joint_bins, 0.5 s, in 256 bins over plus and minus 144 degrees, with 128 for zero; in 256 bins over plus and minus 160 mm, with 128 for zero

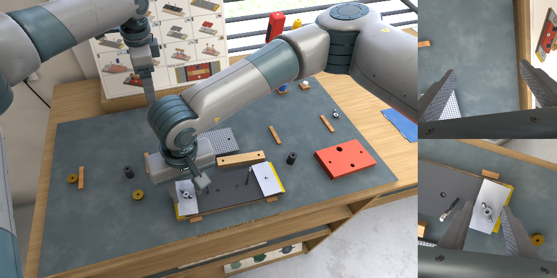R joints 84 2 -101 108 -100 81 -80, 435 106 67, 0 0 -100, -12 99 0, 46. L joints 89 22 -95 70 91 -84 -42, 735 141 135, 0 0 -100, 100 0 0, 105. Torso joints 763. Base. Camera 161 124 632, 59 -16 -79, -26 -96 0

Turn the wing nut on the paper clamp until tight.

128 128 128 128 128 128 128 92 128 128 128 128 128 128 128 208 128 128 128 128
